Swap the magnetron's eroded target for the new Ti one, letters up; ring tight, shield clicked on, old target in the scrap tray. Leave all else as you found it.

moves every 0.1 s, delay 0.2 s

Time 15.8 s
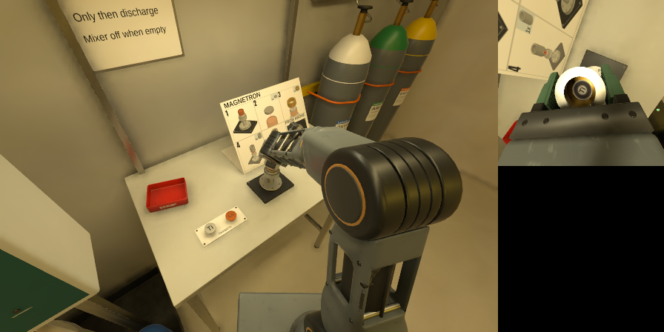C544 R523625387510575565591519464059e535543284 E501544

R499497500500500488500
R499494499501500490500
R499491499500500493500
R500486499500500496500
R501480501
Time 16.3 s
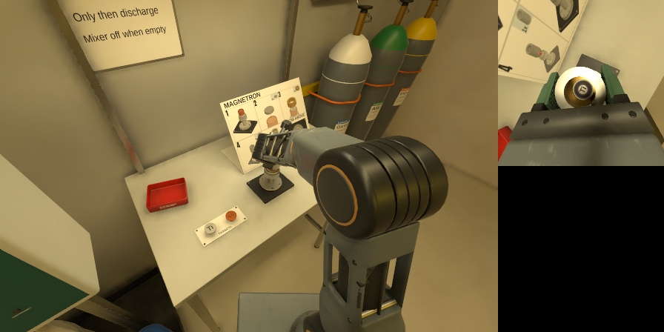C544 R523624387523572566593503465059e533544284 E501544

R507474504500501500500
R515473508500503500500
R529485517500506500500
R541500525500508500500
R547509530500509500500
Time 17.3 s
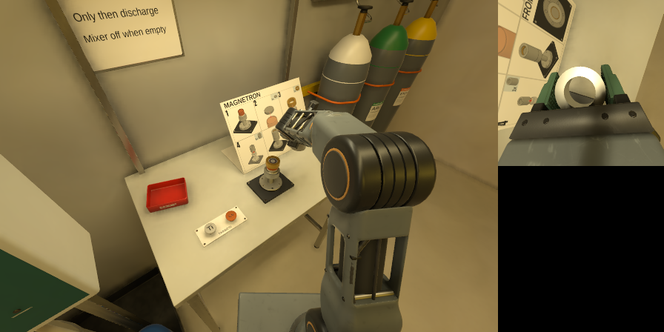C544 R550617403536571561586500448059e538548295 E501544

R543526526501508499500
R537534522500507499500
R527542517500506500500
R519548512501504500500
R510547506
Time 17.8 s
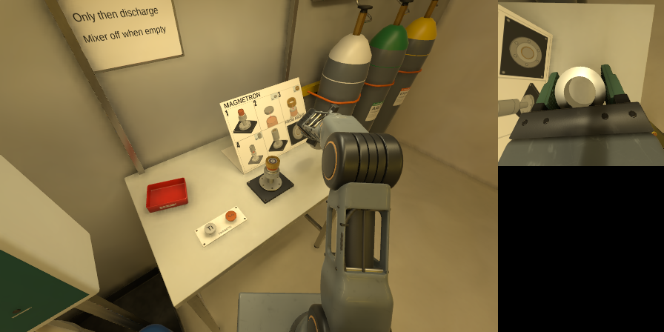C544 R573629417545571554577500436059e545561312 E501544

R504541502
R500529500500500500500
R499518500
R499510500
R500508499
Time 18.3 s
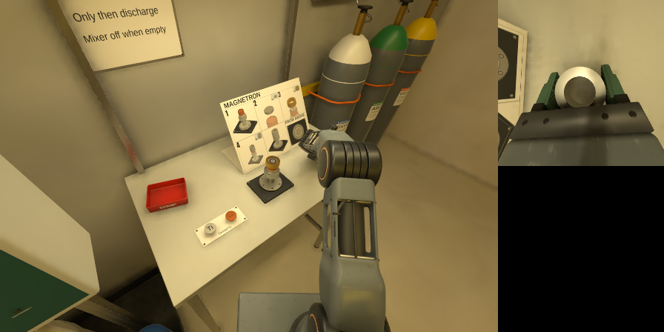C544 R579651421547571552574500433059e548572321 E501544

R500505499
hold
hold
R500502500
R500503500
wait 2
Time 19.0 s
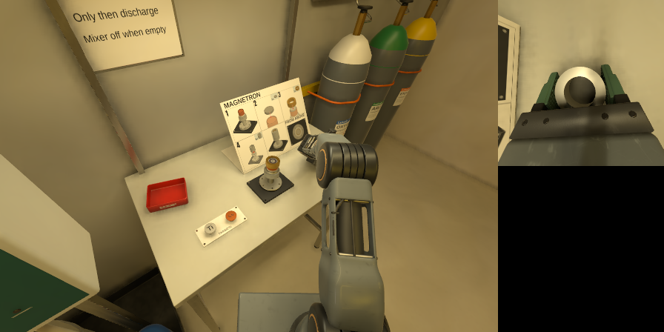C544 R579655421547571553574500433059e548574323 E501544

R500502500500500500510
R500501500500500500521
R500500500
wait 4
R500498500
R500491500
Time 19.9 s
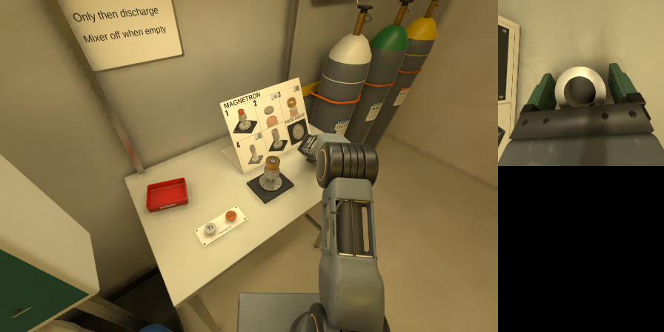C544 R579655421547571553574500433080e548574323 E501544

R500481499500501501500
R499468498502506505500
R497458497505513511500
R492460495510525521500
R489468494513536530500
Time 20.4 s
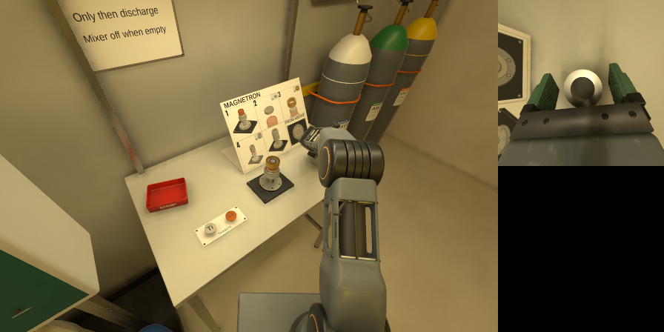C544 R579645420547572551570505429080e548570320 E501544

R488474493514542533500
R489476492513544531500
R488477492512545529500
R487478492511546528500
R485480490510547527500
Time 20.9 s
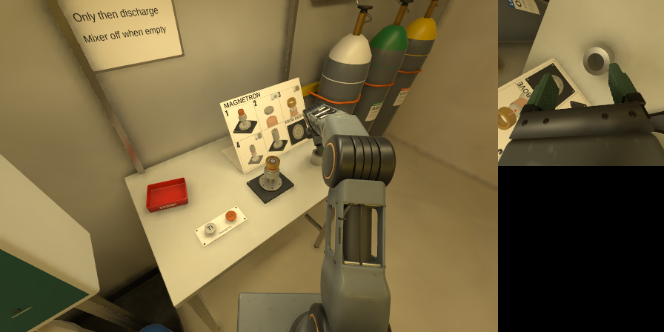C544 R573628416537584540495545411080e547564315 E501544

R484483489509547526486
R483486489508548524500
R481488488507550522500
R479491487506551521500
R477494486506551520500
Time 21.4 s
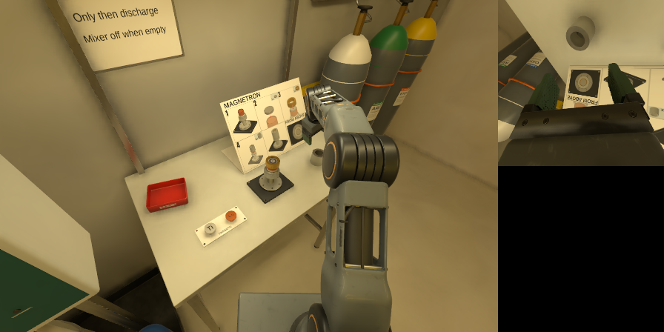C544 R565619411524593528413534465074e546562313 E501544

R476497484505552518500
R475500483504553517500
R474501483503553516500
R474503484502553515500
R472503483501554514500
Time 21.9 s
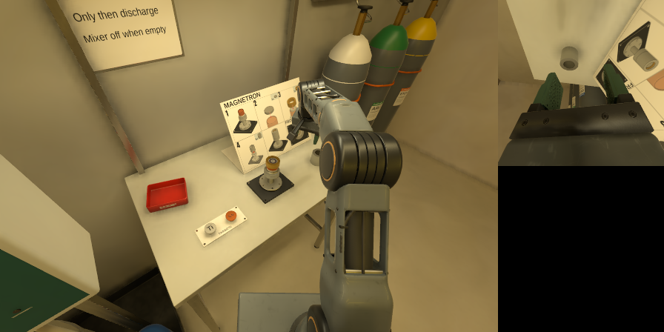C544 R552617403514597519417501556066e543558309 E501544

R473504482500554512500
R473503482500554510500
R473503482499555510500
R473503482498555509500
R474503483497554507500
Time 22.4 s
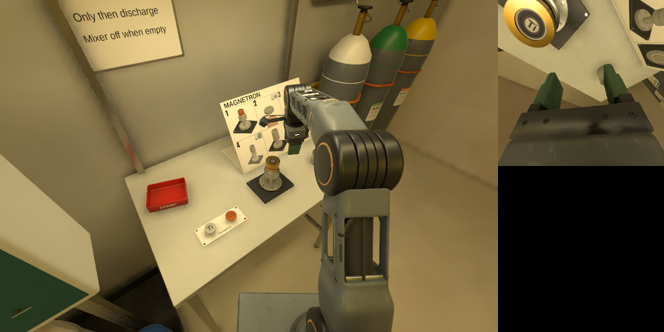C544 R537618393506599511506489599066e539554305 E501544

R474503484496552506500
R476502485496548505500
R482502488496537503500
R488501492497525501500
R494501496499513501500
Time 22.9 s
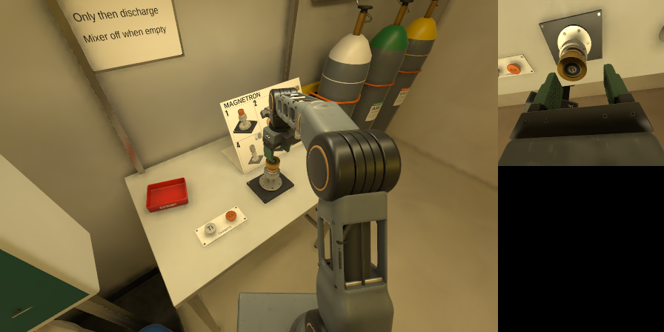C544 R523620385501600502584498554066e535552301 E501544

hold
R501500500500500500500
hold
R500501500
R500505500
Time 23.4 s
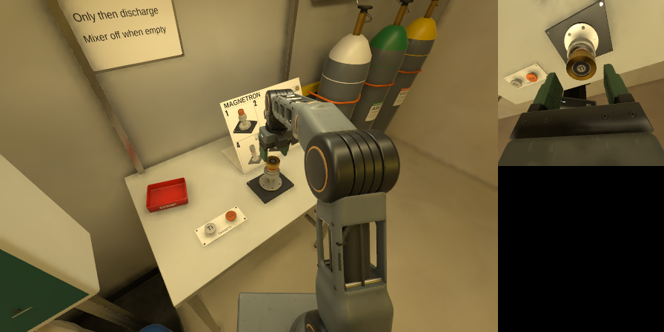C544 R521620383500600500592500539066e535552301 E501544

R500510500
R501516500
R501519500
R501516500
R500512500
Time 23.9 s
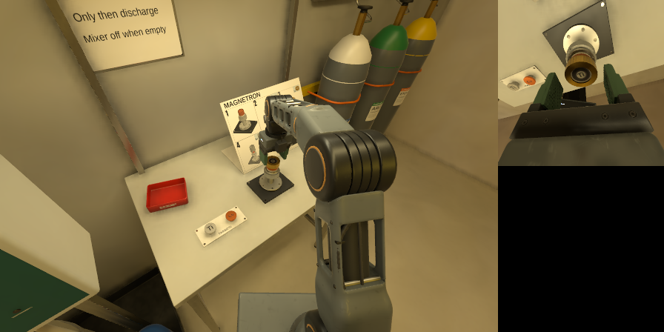C544 R521625383500600500592500539066e534553302 E501544

R500506500
hold
hold
R500500500500500500478
hold
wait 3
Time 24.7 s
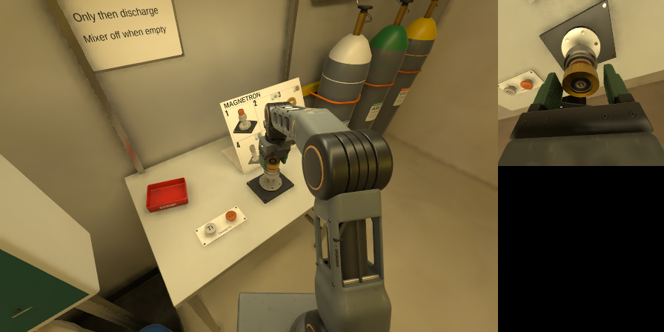C544 R521630383500600500592500539066e534554303 E501544

hold
hold
hold
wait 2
R500500500500492500490
R500500500500482500500
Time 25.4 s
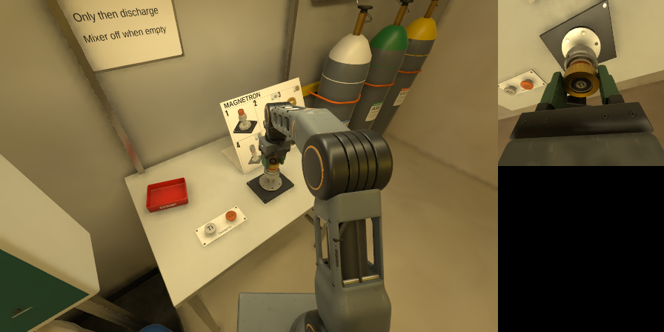C544 R521630383500600500592500539050e534554303 E501544

R500500500500465500500
R501500500500451500500
R501499500500445500500
R501499500500444500500
R501499500500444500500
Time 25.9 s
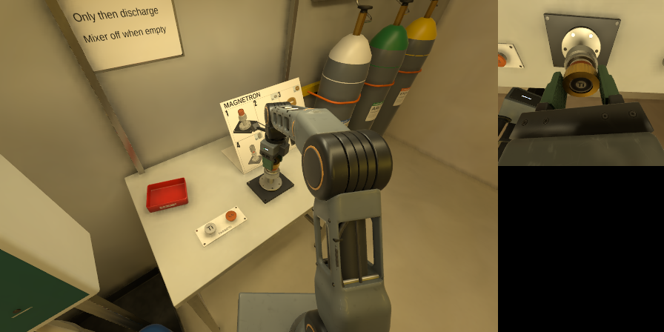C544 R521630383500600500556500583050e534554303 E501544

R501499500500444500500
R501499500500444500500
R501499500500445500500
R501499500500445500500
R501499500500445500500
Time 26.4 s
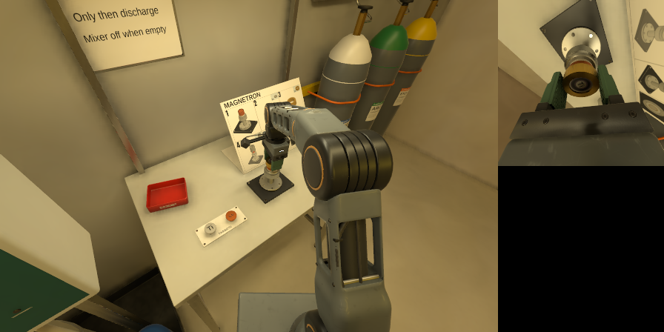C544 R521630383500600500457500590050e534554303 E501544

R500499501500446500500
R500499501500446500500
R500499501500446501500
R500499501499446500500
R500499501499446500500
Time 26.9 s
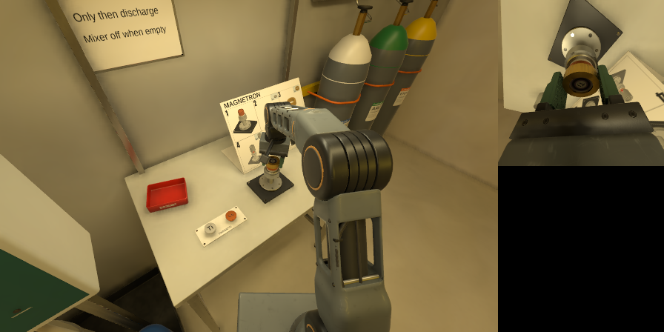C544 R521630383500600500401500511050e534554303 E501544

R500499501500446501500
R500499501500447501500
R500499501500446501500
R500499501500446501500
R500499500499446501500
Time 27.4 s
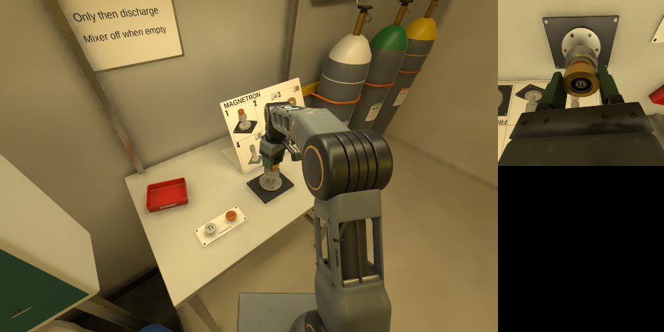C544 R521630383500600500437500422050e534554303 E501544

R500498500499446501500
R500498500499446500500
R500498500499446500500
R500498500499446500500
R500498500499446500500
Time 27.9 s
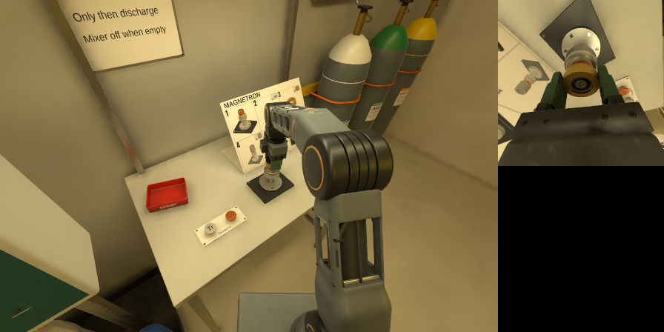C544 R521630383500600500532500405050e534553303 E501544

R500498500499446500500
R500498500499447500500
R500498500499450500500
R500498500500468500500
hold
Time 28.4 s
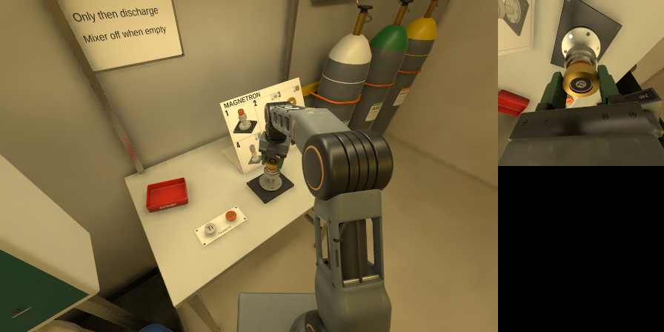C544 R521630383500600500597500475050e534553303 E501544

hold
hold
R500500500
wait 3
R500500500500500500510
R500500500500500500508
hold
hold
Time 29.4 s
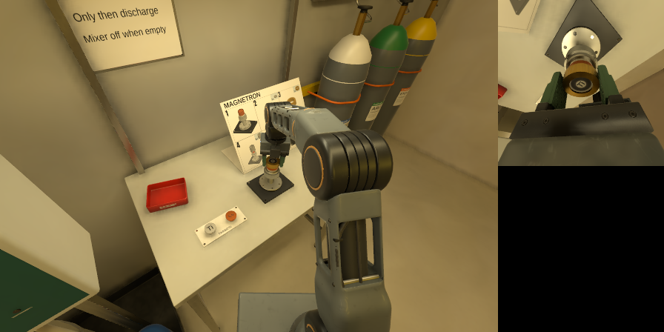C544 R521630383500600500600500494050e534554303 E501544

hold
hold
R500500500500508500500
R500499500500530500500
R501498500499548500500
R501499500499554500500
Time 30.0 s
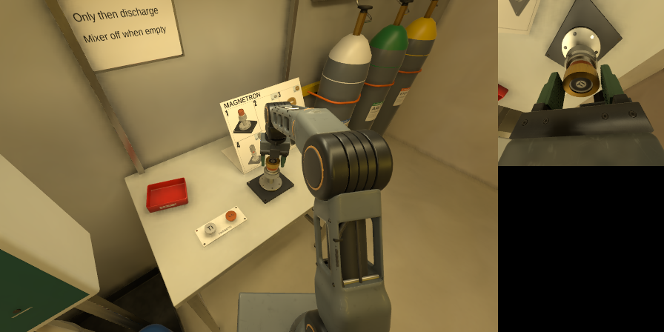C544 R521630383500600500599500489058e534554303 E501544

R500500500500556500500
R500500500500557499500
R500500500500555499500
R500500500500555500500
R500500500500555500500
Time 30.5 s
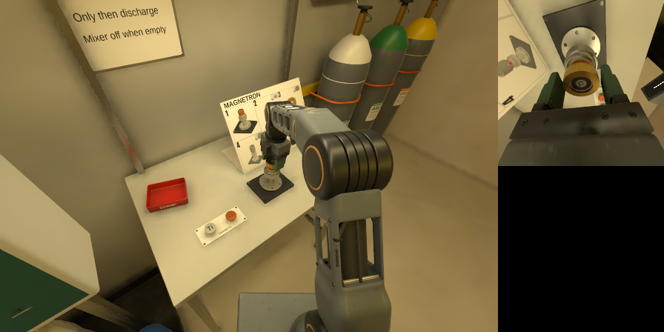C544 R521629383500600500546500411058e534554303 E501544

R500500500500556500500
R500501500500556500500
R500500500500555500500
R500500500500556499500
R500500500499556499500
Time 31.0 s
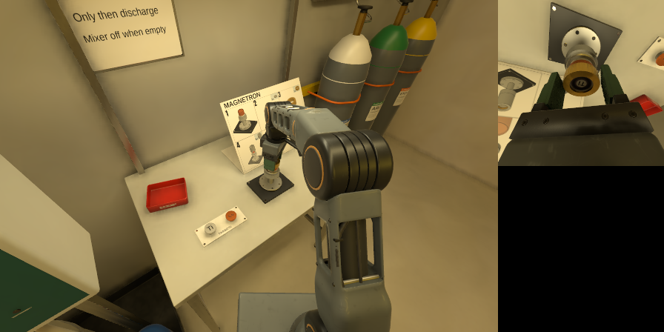C544 R521629383500600500448500415058e534554303 E501544

R500500500500556500500
R500500500500556500500
R500500500500555500500
R500500500500555500500
R500500500500556500500
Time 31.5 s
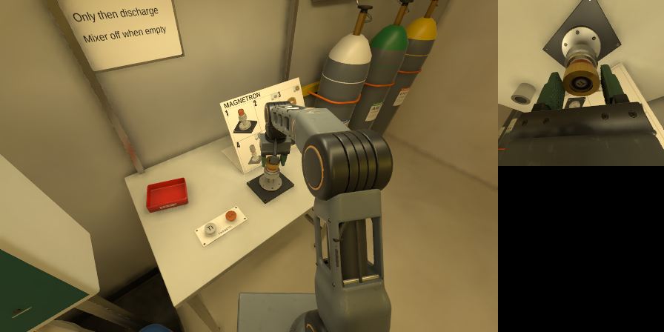C544 R521629383500600500400500503058e534554303 E501544

R500500500500556500500
R500500500500556500500
R500500500500556500500
R500500500500556499500
R500500500500555499500
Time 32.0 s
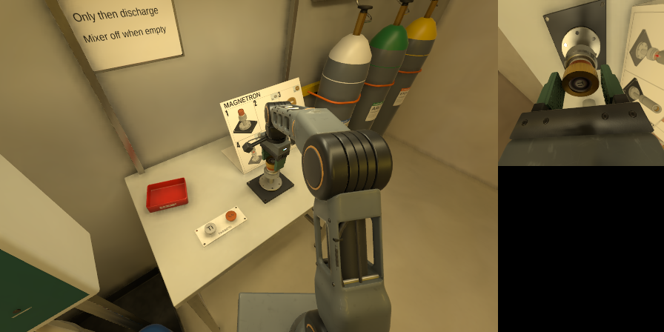C544 R521629383500600500452500588058e534554303 E501544

R500500500500556500500
R501500500500556500500
R501500500500555500500
R500500500500555500500
R500500500500547500500
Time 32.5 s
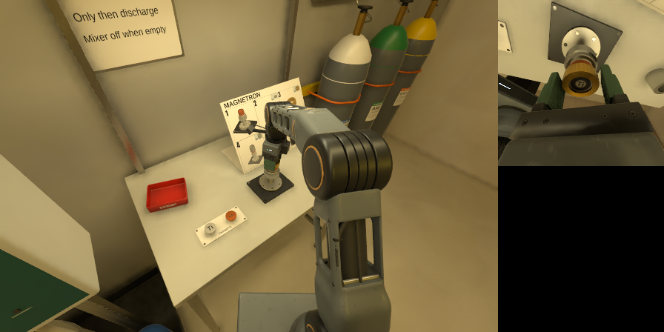C544 R521629383500600500551500586058e534554303 E501544

R500500500500526499500
R500500500500508499500
R499500500500501500500
R500500500500500500484
hold
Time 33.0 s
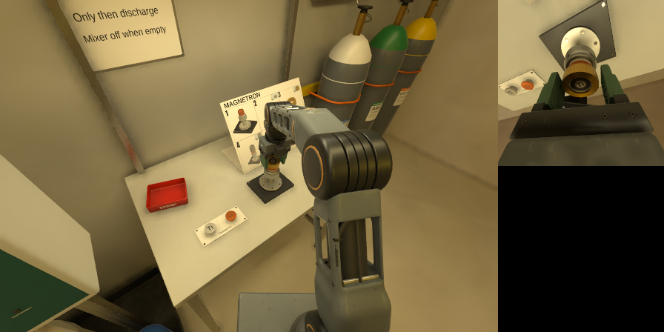C544 R521629383501600500593500538058e534554303 E501544

hold
hold
hold
hold
R500500500500491500500
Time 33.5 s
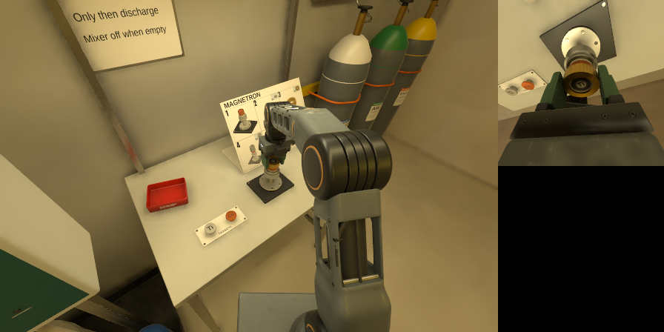C544 R521630383500600500593500538050e534554303 E501544

R500500500500470501500
R500499500500452501500
R500499500500445501500
R501499500500445501500
R501499500500445501500
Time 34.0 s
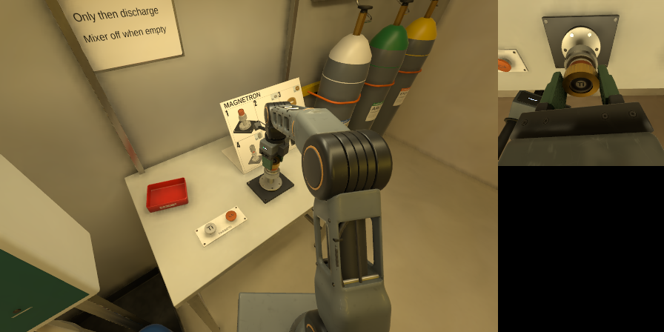C544 R521629383500600500563500578050e534554303 E501544

R501499500500444500500
R501499500500444500500
R501499500500444500500
R501499500500445500500
R501499500500444500500
